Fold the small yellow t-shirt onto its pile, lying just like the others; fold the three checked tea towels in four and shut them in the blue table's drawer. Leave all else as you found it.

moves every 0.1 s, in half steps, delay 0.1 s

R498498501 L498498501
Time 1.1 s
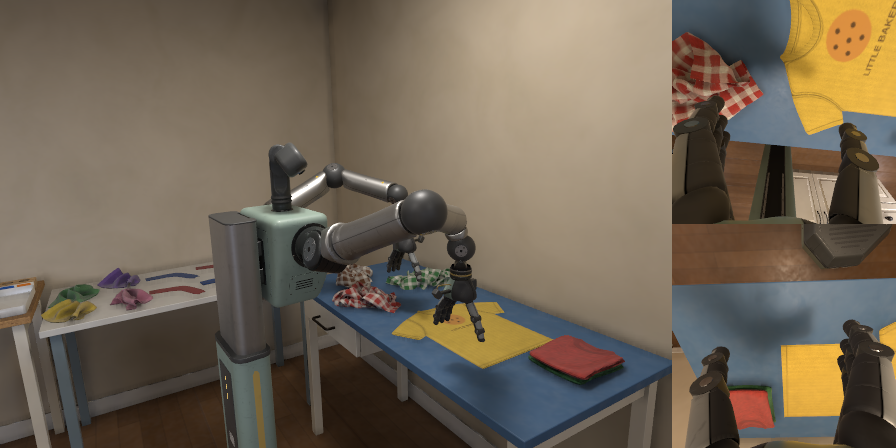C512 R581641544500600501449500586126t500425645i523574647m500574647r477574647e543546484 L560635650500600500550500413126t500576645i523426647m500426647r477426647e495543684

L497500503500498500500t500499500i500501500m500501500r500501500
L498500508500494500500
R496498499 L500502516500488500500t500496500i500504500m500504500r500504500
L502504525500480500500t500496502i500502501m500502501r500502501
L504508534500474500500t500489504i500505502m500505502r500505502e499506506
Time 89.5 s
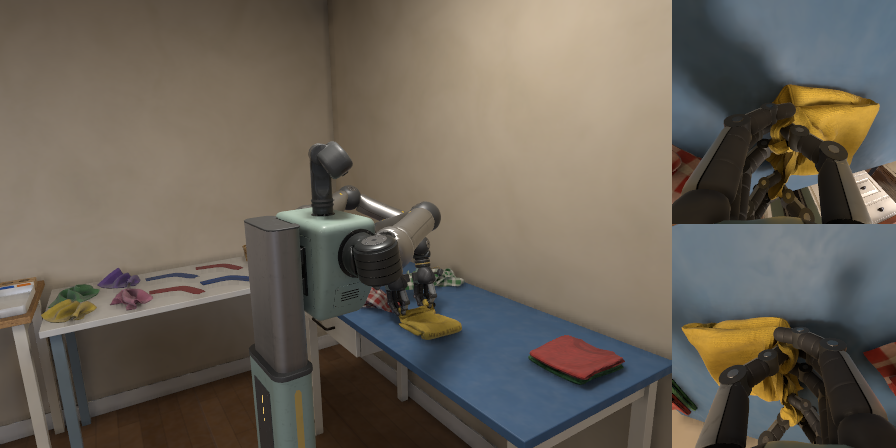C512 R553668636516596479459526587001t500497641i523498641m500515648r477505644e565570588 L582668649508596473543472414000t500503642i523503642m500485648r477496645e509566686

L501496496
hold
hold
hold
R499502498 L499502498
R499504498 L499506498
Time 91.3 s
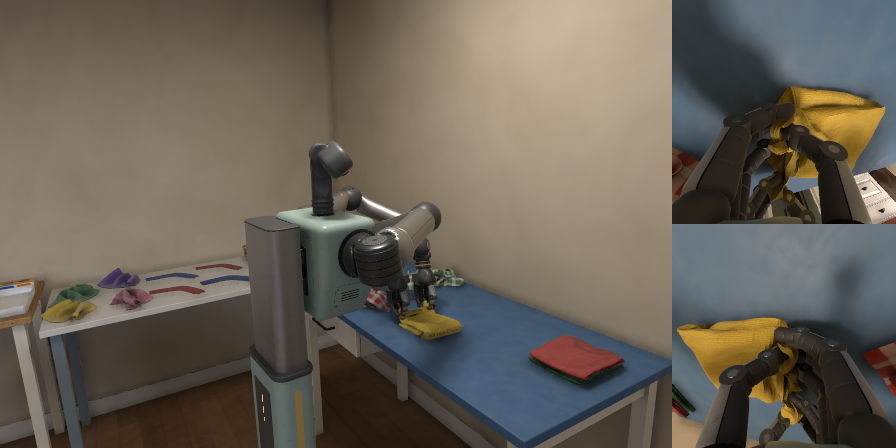C512 R553669636515597480459524588001t500496642i523502643m500515648r477506645e565569588 L581670649507596474543473414001t500504642i523499643m500485648r477495645e510567686

R498498501t500489504i500508503m500496499r500506502e498490500 L498496501504500501500t500509503i500493502m500505498r500494501
R500498500502500500500t500487502i500507501m500500499r500507501e496486499 L498496501t500511502i500493501m500500498r500492500
R498498500504500501500t500496500i500502500m500499499r500501500e496490501 L498498500502500500500t500504501i500498500m500501499r500498500
R496496501t500496500i500504500m500504500r500503500 L498496501502500500500t500504500i500495500m500496500r500496500
Rt500500499i500502500m500502500r500501499 L498496501503500503500t500501500i500497500m500497501r500499500
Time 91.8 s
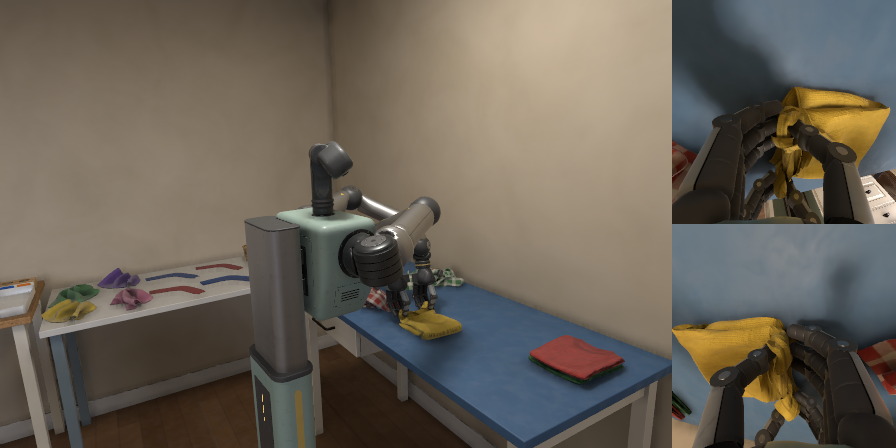C512 R553669637514597483459522588013t500483645i523513646m500513646r477514647e565565588 L581670650506597476544476413010t500516645i523488646m500488646r477486646e511566685

R498498500504498501500t500497500i500505500m500505500r500504500 Lt500504499i500494500m500494500r500496500
R498498500t500499500i500502500m500502500r500502500 L498498500504500501500t500501500i500498500m500498500r500499500
R498498501503500503500t500496500i500505500m500505500r500505500 L498496501t500504500i500496500m500496500r500496500
Rt500499500i500502500m500502500r500502500 L496496501502500500500t500502500i500499500m500498500r500498500
R498498500502500500500t500495500i500505500m500505500r500505500 L496498501504500501500t500505500i500495500m500495500r500495500
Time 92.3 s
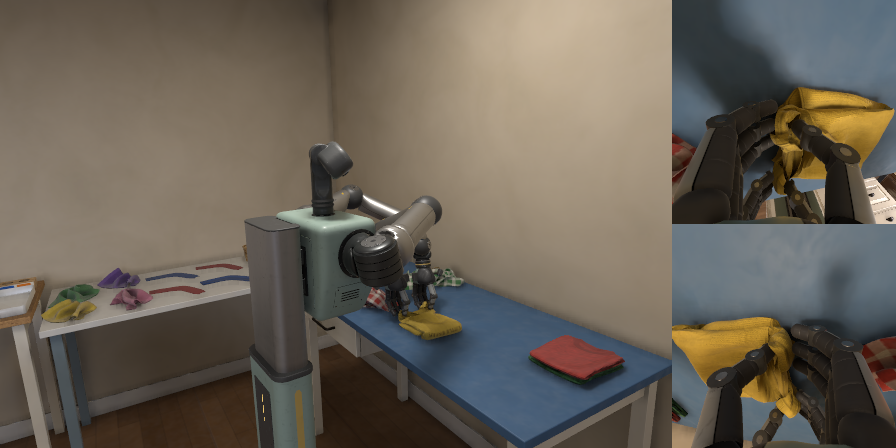C512 R552669638513598485458519589021t500480645i523519646m500519646r477519647e566565587 L581669651505598478544479413019t500519645i523482646m500483646r477482647e511565685

R498496501504500501500t500498500i500501500m500501500r500501500 Lt500501500i500499500m500499500r500499500
Rt500495500i500504500m500504500r500504500 L498498500501500502500t500504500i500496500m500496500r500496500
R500498500502500500500t500499500i500501500m500501500r500501500 L498498501501500502500t500502500i500498500m500498500r500499500
R498498501502500500500t500496500i500504500m500504500r500504500 L498496501504500501500t500505500i500495500m500495500r500495500
R496498501504500501500t500493500i500507500m500507500r500507500 L498496501t500507500i500493500m500493500r500493500
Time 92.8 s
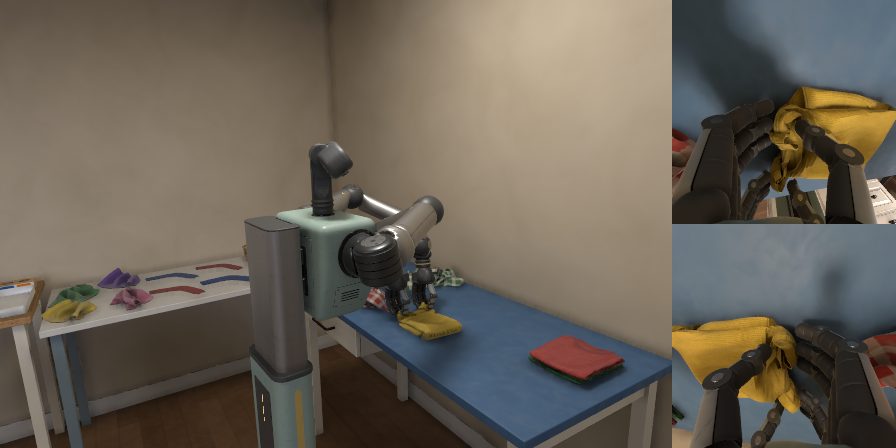C512 R552668639512598487458517589028t500476645i523522647m500522647r477522647e567565586 L580669652504598481544481412026t500523645i523479646m500479646r477479647e512564684

Rt500492500i500508500m500508500r500508500 L498498500502500500500t500509500i500491500m500491500r500491500
L499498498
hold
hold
hold
